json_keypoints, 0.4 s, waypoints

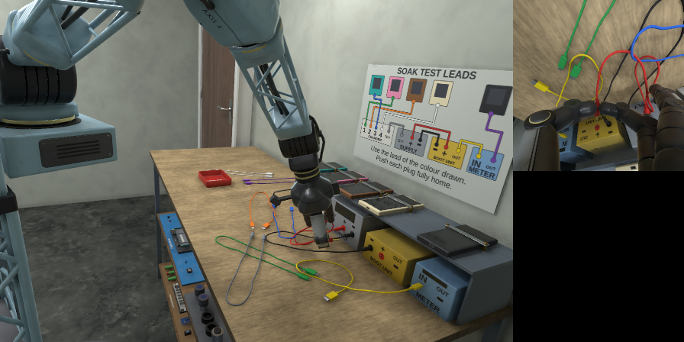R 524 -476 77, 27 -20 -94, 79 61 9, 3, tips 0 -15 159, 30 95 176, 0 11 161, -30 94 176. Base. Camera -140 -821 489, 71 63 -32, 68 -73 7
{"arm": {"points": [491.3, -451.2, 189.7, 514.9, -482.6, 75.8, 532.8, -468.7, 77.9], "thumb": [0.0, -15.3, 158.8], "index": [30.3, 94.7, 175.9], "middle": [0.0, 10.7, 160.9], "ring": [-30.3, 94.3, 176.0]}, "base": [0.0, 0.0, 0.000]}

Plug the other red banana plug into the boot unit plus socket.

{"arm": {"points": [454.0, -548.6, 189.9, 489.6, -563.4, 75.9, 498.6, -545.6, 78.1], "thumb": [0.0, -2.7, 151.1], "index": [30.3, 95.3, 175.7], "middle": [0.0, -8.9, 148.3], "ring": [-30.3, 94.7, 176.1]}}
